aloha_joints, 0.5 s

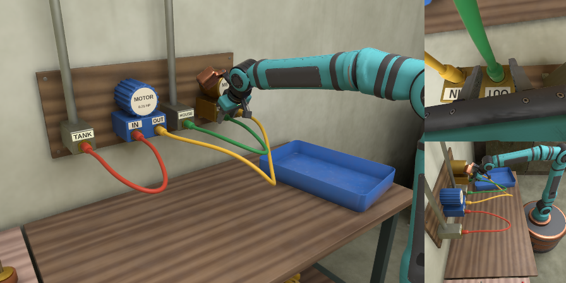R joints -1 1 99 -15 44 9, 797 -26 1009, 60 -16 -78, 7 99 -16, 46. Camera -101 778 1392, 72 -59 -37, -64 -77 -1
[-0.017, 0.010, 1.730, -0.254, 0.762, 0.157, 0.42]

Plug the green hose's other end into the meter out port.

[-0.034, -0.073, 1.739, -0.245, 0.833, 0.146, 0.42]
